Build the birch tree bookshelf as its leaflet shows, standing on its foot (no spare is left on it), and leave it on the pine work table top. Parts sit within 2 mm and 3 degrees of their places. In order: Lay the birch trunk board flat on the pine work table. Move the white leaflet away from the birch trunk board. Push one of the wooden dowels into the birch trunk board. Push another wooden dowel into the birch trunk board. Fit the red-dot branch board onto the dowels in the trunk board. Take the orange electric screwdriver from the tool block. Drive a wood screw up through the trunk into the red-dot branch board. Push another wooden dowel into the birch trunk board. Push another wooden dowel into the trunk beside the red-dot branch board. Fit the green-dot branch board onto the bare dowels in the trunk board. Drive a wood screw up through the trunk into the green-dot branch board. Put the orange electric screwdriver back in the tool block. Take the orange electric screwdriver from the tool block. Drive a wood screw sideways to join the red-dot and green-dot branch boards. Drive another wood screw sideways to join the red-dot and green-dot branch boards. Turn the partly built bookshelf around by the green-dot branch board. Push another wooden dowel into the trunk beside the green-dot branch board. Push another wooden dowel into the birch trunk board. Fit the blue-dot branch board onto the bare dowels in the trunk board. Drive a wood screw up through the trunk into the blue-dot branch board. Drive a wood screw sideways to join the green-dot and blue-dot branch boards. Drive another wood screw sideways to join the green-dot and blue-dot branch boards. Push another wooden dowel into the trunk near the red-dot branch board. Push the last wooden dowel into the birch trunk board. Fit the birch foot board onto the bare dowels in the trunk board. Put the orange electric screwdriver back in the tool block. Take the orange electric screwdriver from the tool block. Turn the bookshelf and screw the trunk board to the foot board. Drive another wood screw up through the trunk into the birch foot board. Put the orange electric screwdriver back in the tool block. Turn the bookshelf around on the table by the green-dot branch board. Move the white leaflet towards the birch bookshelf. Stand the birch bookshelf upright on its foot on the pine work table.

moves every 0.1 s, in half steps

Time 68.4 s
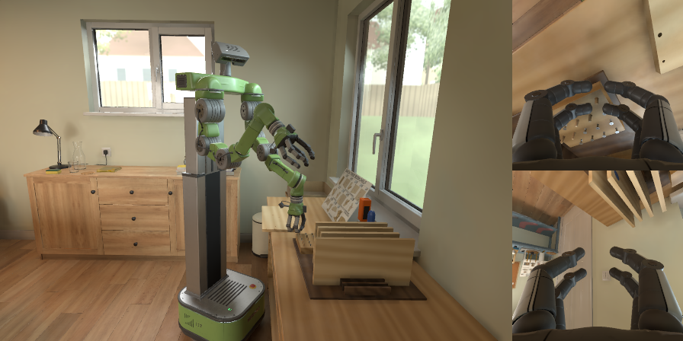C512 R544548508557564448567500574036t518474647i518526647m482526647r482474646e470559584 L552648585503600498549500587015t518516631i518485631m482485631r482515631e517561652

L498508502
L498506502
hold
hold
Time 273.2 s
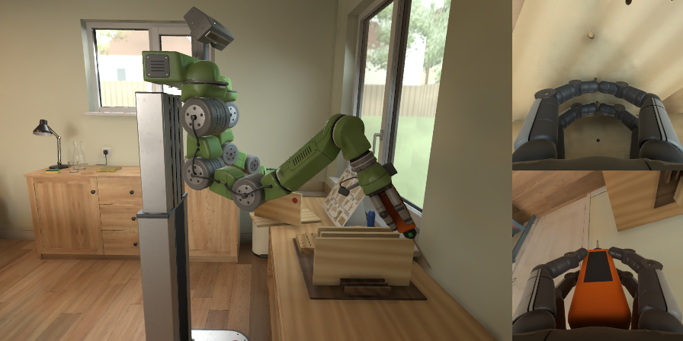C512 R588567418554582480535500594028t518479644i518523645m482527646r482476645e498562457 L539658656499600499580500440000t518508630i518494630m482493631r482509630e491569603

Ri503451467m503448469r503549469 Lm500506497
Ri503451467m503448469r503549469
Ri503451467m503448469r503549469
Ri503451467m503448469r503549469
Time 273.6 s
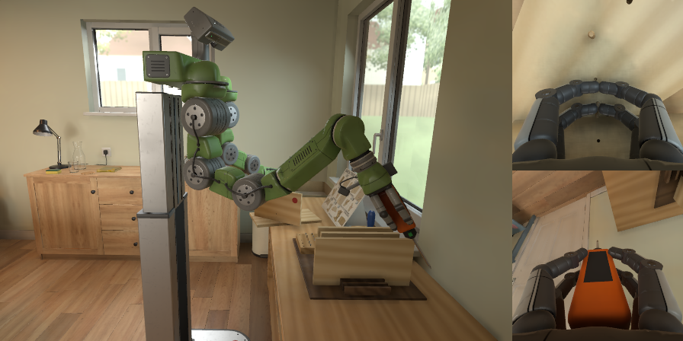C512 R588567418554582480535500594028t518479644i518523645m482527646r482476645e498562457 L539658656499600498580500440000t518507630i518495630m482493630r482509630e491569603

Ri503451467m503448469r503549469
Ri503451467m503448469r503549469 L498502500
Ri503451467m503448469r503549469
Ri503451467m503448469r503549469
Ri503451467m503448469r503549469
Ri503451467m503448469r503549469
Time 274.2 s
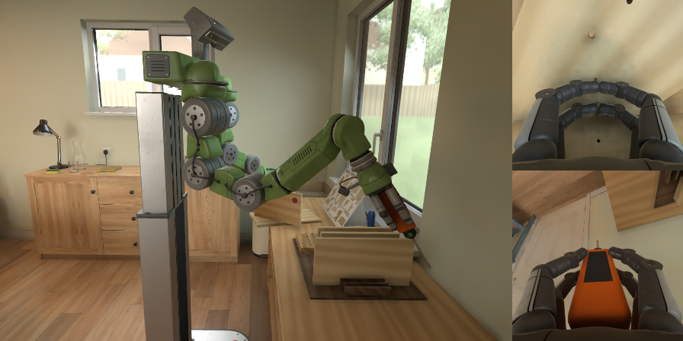C512 R588567418554582480535500594028t518479644i518523645m482527646r482476645e498562457 L539658656499600498580500440000t518507630i518495630m482493630r482509630e491569604

Ri503451467m503448469r503549469
Ri503451467m503448469r503549469 L498500500
Ri503451467m503448469r503549469 L498498500
Ri503451467m503448469r503549469 L500494502
Ri503451467m503448469r503549469 L500490502
Ri503451467m504448469r503549469 L500488504
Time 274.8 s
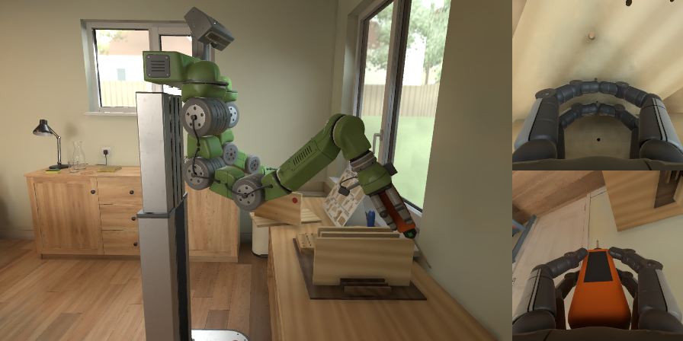C512 R588567418554582480535500594028t518479644i518523645m482527646r482476645e498562457 L539658656499600498580500440000t518507630i518495630m482493631r482509630e491569603

Ri503451467m504448469r503549469 L500486504
Ri503451467m504448469r503549469 L502484506
Ri503451467m504448469r503549469 L504484506
Ri503451467m504448469r503549469 L504482508
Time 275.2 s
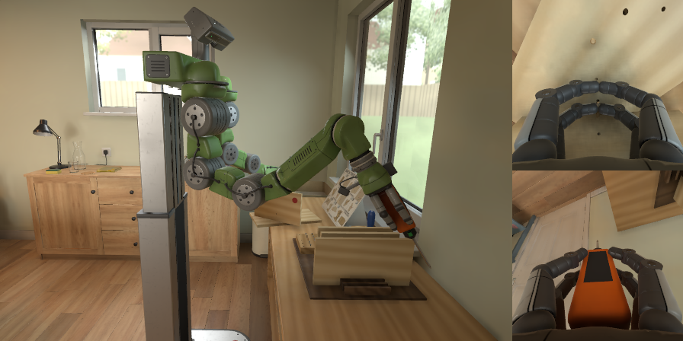C512 R588567418554582480535500594028t518479644i518523645m482527646r482476645e498562457 L540655657499600498580500440000t518507630i518495630m482493631r482509630e491568604

Ri503451467m504448469r503549469 L504478510
Ri503451467m504448469r503549469 L504476510t500499499i500501499m500503498r500496498
Ri503451467m504448469r503549469 L504476510
Ri503451467m504448469r503549469 L504482508
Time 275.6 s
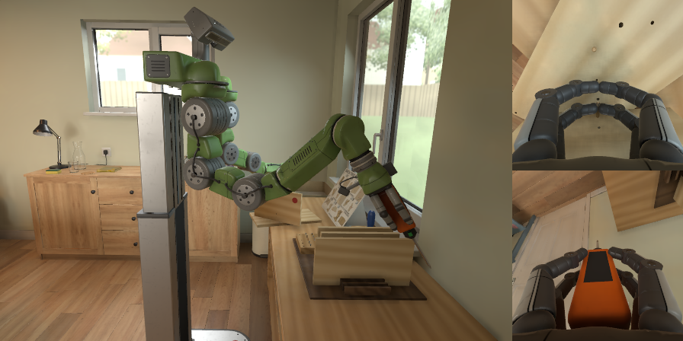C512 R588567418554582480535500594028t518479644i518523645m482527646r482476645e498562457 L541651659499600498580500440000t518508630i518495630m482493631r482509630e492566605

Ri503451467m504448469r503549469 L502488506t500499500i500502499
Ri503451467m504448469r503549469 L500494502500502500500
Ri503451467m504448469r504549469
Ri503451467m504448469r504549469
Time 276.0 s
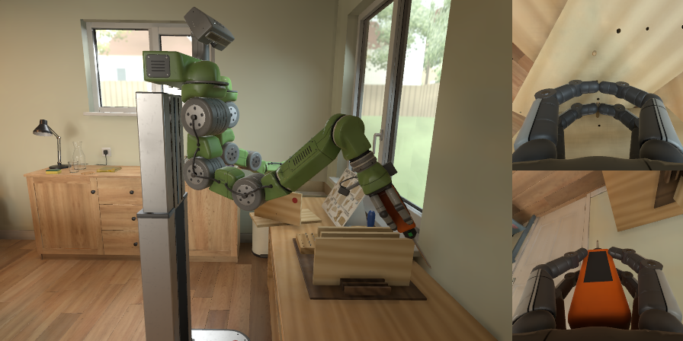C512 R588567418554582480535500594028t518479644i518523645m482527646r482476645e498562457 L542649660499600499580500440000t518508630i518494630m482493631r482509630e493565606

Ri503451467m504448469r504549469
Ri503451467m504448469r504549469
Ri503451467m504448469r504549469 L498490500
Ri503451467m504448469r504549469 L498480500
Ri503451467m504448469r504549469 L498468498
Ri503451467m504448469r504549469 L500460498
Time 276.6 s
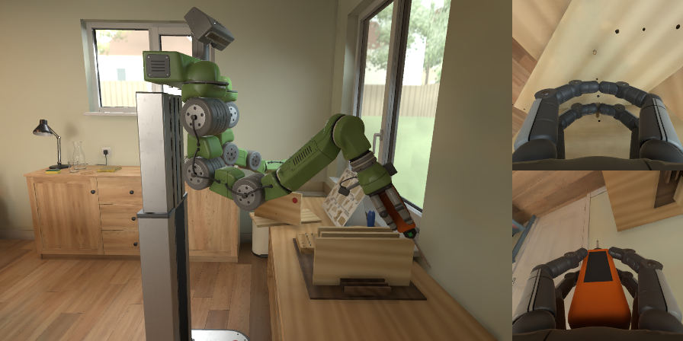C512 R588567418554582480535500594028t518479644i518523645m482527646r482476645e498562457 L542645660499600499580500440000t518508630i518494630m482493631r482509630e492564605

Ri503451467m504448469r504549469 L510450494500502496500
Ri503451467m504448469r504549469 L522446486500506494500
Ri503451467m504448469r504549469 L540440476498510490500
Ri503451467m504448469r504549469 L556434468498514488500
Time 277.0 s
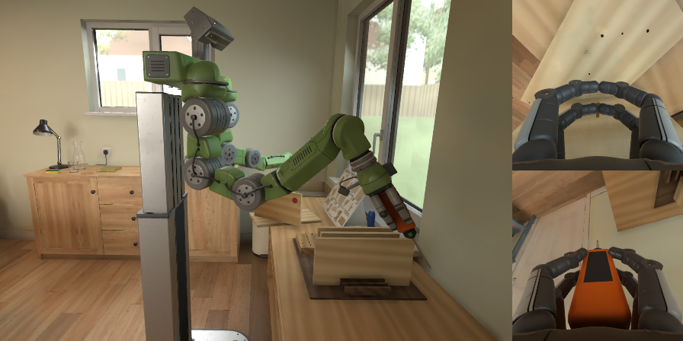C512 R588567418554582480535500594028t518479644i518523645m482527646r482476645e498562457 L547634657503600499577497437000t518508630i518494630m482493631r482509630e492561603

Ri503451467m504448469r504549469 L566432464498518486500
Ri503451467m504448469r504549469 L568432460498518484500
Ri503451467m504448469r504549469 L568432458498518482500
Ri503451467m504448469r504549469 L566432454498518482500
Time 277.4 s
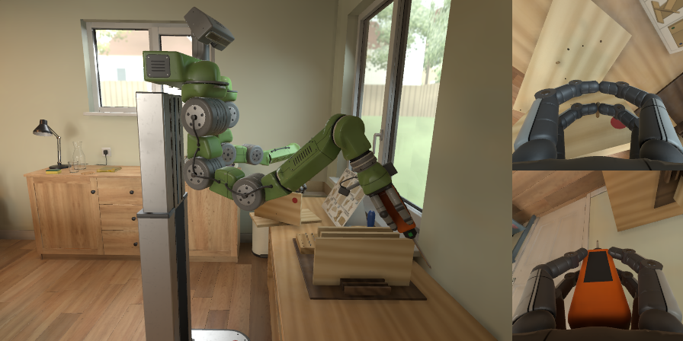C512 R588567418554582480535500594028t518479644i518523645m482527646r482476645e498562457 L562620649514599497568488427000t518508630i518494630m482493631r482509630e494556600

Ri504451467m504448469r504549469 L566432450498520482500
Ri504451467m504448469r504549469 L566434448498520482500
Ri504451467m504448469r504549469 L564438444498520480500
Ri504451467m504448469r504549469 L562442440498522480500
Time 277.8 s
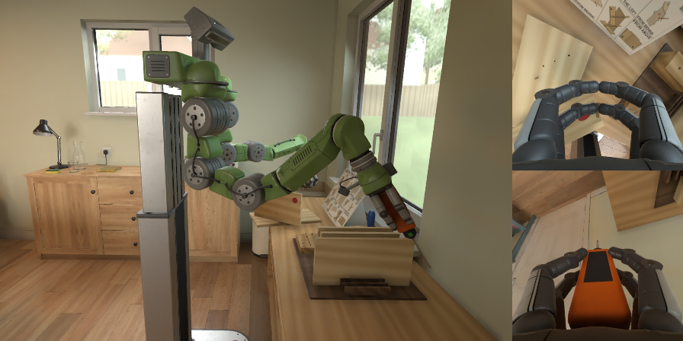C512 R588567418554582480535500594028t518479644i518523645m482527646r482476645e498562457 L577606638526596494554480418000t518508630i518494630m482493631r482509630e497552597

Ri504451467m504448469r504549469 L560448434498522478500
Ri504451467m504448469r504549469 L560448430498522476500
Ri504451467m504448469r504549469 L554456424498522476500
Ri504451467m504448469r504549469 L550462418500524474500
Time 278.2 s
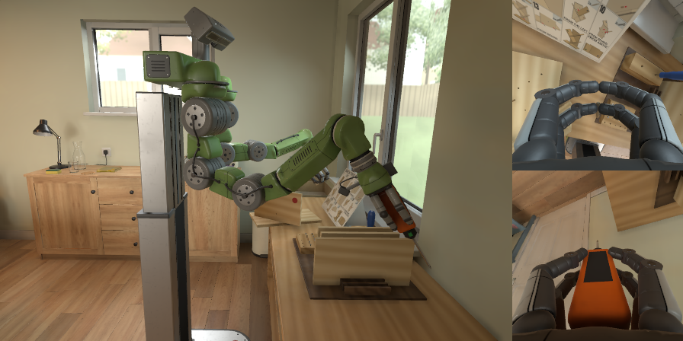C512 R588567418554582480535500594028t518479644i518523645m482527646r482476645e498562457 L590596623540591488536472411000t518508630i518494630m482493631r482509630e498551593

Ri504451467m504448469r504549469 L542472412500524474500
Ri504451467m504448469r504549469 L538476406500524474500
Ri504451467m504448469r504549469 L530480402500524472500
Ri504451467m504448469r504549469 L522484398500522472500
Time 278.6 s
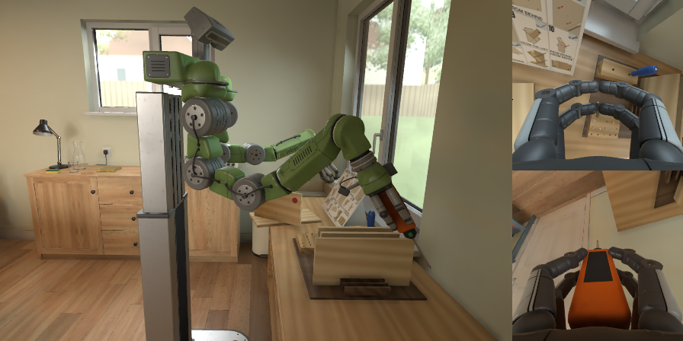C512 R588567418554582480535500594028t518479644i518523645m482527646r482476645e498562457 L600590603554582481515469406000t518508630i518494630m482493631r482509630e496554587

Ri504451467m504448469r504549469 L514486398500522472500
Ri504451467m504448469r504549469 L508488396500522472500
Ri504451467m504448469r504549469 L500488396500520472500
Ri504451467m504448469r504549469 L494486396500520472500
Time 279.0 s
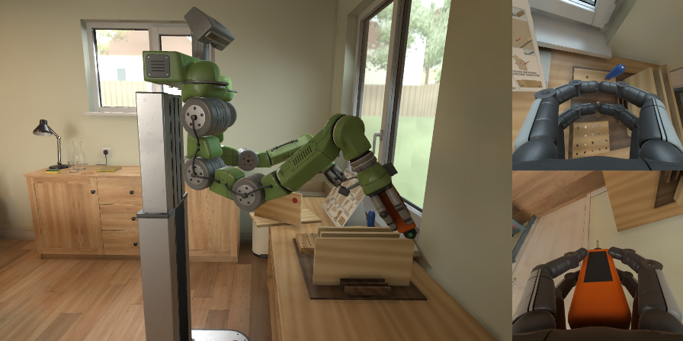C512 R588567418554582480535500594028t518479644i518523645m482527646r482476645e498562457 L602588581565571473494469405000t518508630i518494630m482493631r482509630e488560580

Ri504451467m504448469r504549469 L488482398500520472500
Ri504451467m504448469r504549469 L484480398500518472500
Ri504451467m504448469r504549469 L478478398500518470500
Ri504451467m504448469r504549469 L474478400500518470500
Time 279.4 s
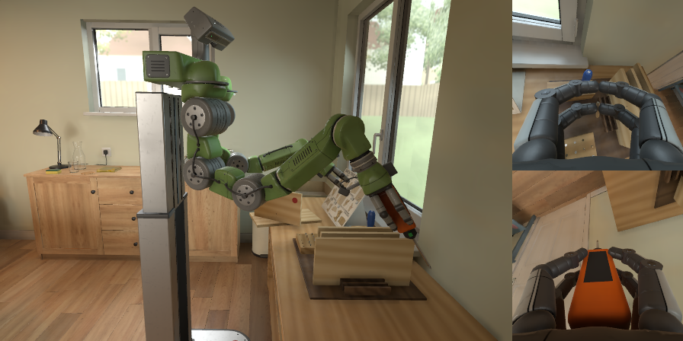C512 R588567418554582480535500594028t518479644i518523645m482527646r482476645e498562457 L600583558574557464476474407000t518508630i518494630m482493631r482509630e478564575

Ri504451467m504448469r504549469 L470480402500516470500
Ri504451467m504448469r504549469 L466484404500516468500
Ri504451467m504448469r504549469 L460496410500514466500
Ri504451467m504448469r504549469 L456510416500512464500
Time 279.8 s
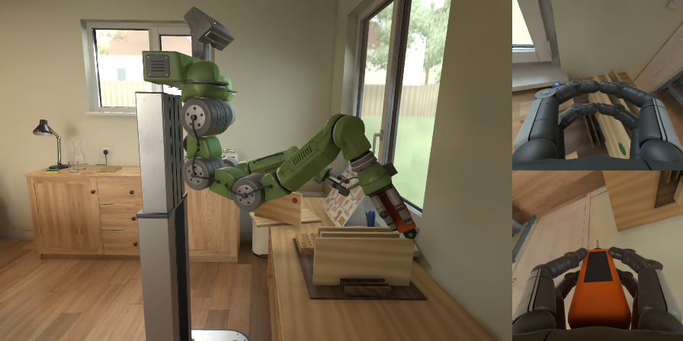C512 R588567418554582480535500594028t518479644i518523645m482527646r482476645e498562457 L595580540580542457462481410000t518508630i518494630m482493630r482509630e468569573

Ri504451467m504448469r504549469 L454532428500512464500
Ri504451467m504448469r504549469 L452556440500510464500
Ri504451467m504448469r504549469 L454572458500508468500
Ri504451467m504448469r504549469 L458580472500506472500
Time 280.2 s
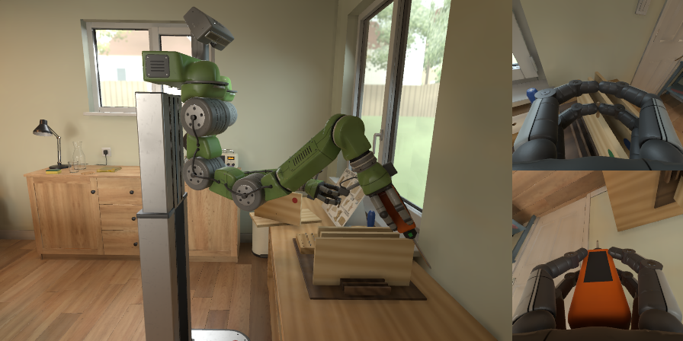C512 R588567418554582480535500594028t518479644i518523645m482527646r482476645e498562457 L585589524585520451451494413000t518508630i518494630m482493630r482509631e457577575

Ri504451467m504448469r504549469 L468568484500502478500
Ri504451467m504448469r504549469 L476550492500500486500
Ri504451467m504448469r504549469 L486528498
Ri504451467m504448469r504549469
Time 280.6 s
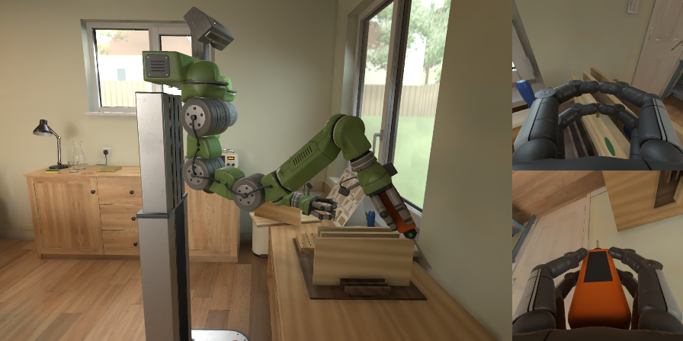C512 R588567418554582480535500594028t518479644i518523645m482527646r482476645e498562457 L580600521586511451451500413000t518508630i518494630m482493630r482509631e453585577

Ri504451467m504448469r504549469 L498500502500500498500
Ri504451467m504448469r504549469 L498500502
Ri504451467m504448469r504549469
Ri504451467m504448469r504549469
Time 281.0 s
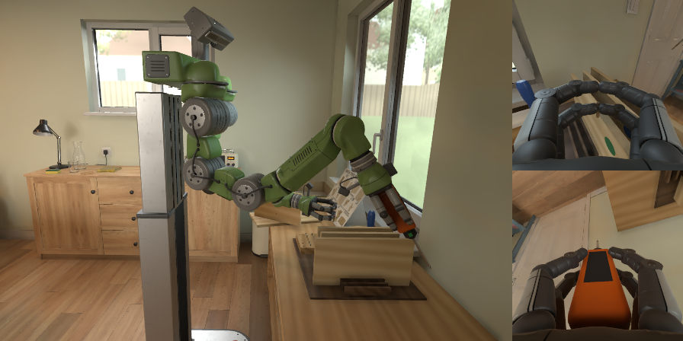C512 R588567418554582480535500594028t518479644i518523645m482527646r482476645e498562457 L580600521586510451451501413000t518508630i518494630m482493630r482509631e453586577

Ri504451468m504448469r504549469 B499500501
Ri504451468m504448469r504549469 B495501510
Ri504451467m504448469r504549469 B487503527
Ri504451467m504448469r504549469 B478505545
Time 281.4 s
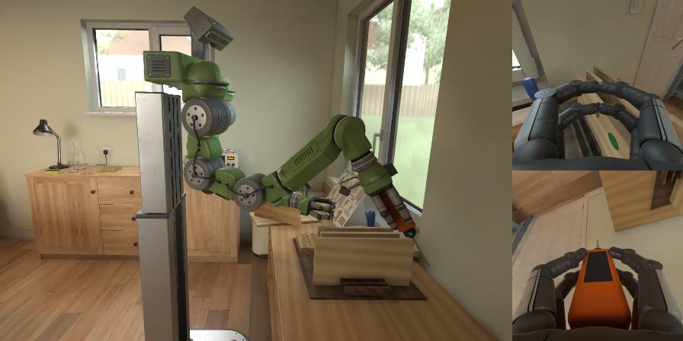C512 R589568421554582481533500594028t518479644i518523645m482527646r482476645e498562460 L579601524587511453452501412000t518508630i518494630m482493630r482509631e448586578

Ri504451467m504448469r504549469 B472506557
Ri504451468m504448469r504549469 B469506562
Ri504451468m504448469r504549469 B470506559
Ri504451467m504448469r504549469 B476505548
